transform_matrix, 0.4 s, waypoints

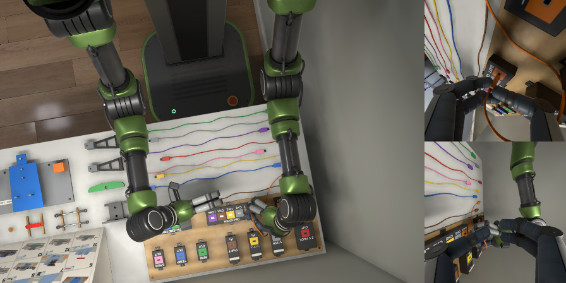R 526 -7 154, -15 96 -25, -9 24 97, 14, tips 0 -16 129, 12 15 130, -12 15 130. L 596 70 51, -22 -58 -79, 89 21 -40, 0, tips 0 4 127, 12 -12 132, -12 2 126. Base. Camera 461 -22 1401, -7 2 -100, 18 98 0
right matrix: -0.984 -0.088 -0.153 0.526 -0.171 0.241 0.955 -0.007 -0.048 0.966 -0.252 0.154; gripper: 0.014; thumb: 0.000 -0.016 0.129; index: 0.012 0.015 0.130; middle: -0.012 0.015 0.130
left matrix: -0.394 0.892 -0.219 0.596 0.789 0.207 -0.578 0.070 -0.470 -0.401 -0.786 0.051; gripper: 0.000; thumb: 0.000 0.004 0.127; index: 0.012 -0.012 0.132; middle: -0.012 0.002 0.126
base: 0.000 0.000 0.000

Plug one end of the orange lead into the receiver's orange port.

right matrix: -0.984 -0.089 -0.153 0.526 -0.171 0.241 0.955 -0.007 -0.048 0.967 -0.252 0.154; thumb: 0.000 -0.016 0.130
left matrix: -0.394 0.893 -0.219 0.597 0.789 0.207 -0.578 0.067 -0.471 -0.400 -0.786 0.048; thumb: 0.000 -0.017 0.107; index: 0.012 0.014 0.114; middle: -0.012 0.013 0.118
